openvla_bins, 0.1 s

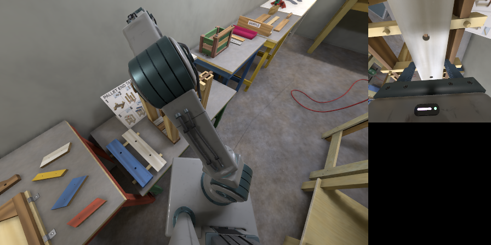R -87 -289 636, 28 25 93, -71 -59 38, 76. Base. Camera 819, 0 -53 -85

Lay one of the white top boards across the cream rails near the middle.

128 130 129 128 128 128 154 128 128 128
